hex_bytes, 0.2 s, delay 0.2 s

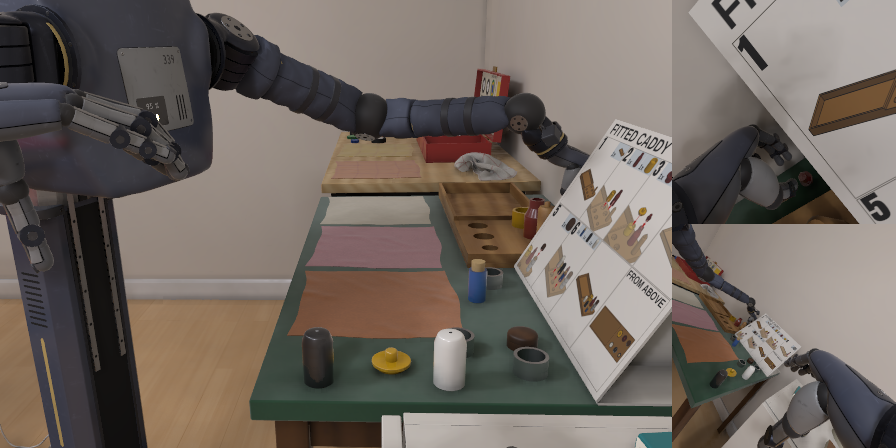R -182 118 445, 43 87 24, 75 -50 43, 96, tips 15 -12 123, 21 106 124, 4 106 125, -13 107 122, -28 104 102. L 454 316 1053, 10 100 -1, -99 10 6, 26, tips 15 -27 124, 24 -67 125, 6 -68 125, -10 -41 66, -21 -39 60. Base. Camera 1150, -1 29 96, 100 3 0

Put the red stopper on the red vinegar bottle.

8008008008008008000008008008008008008008008008008008008008008008008057FA85C800800800BB1800800800800800800800800800800800800800800800800800800
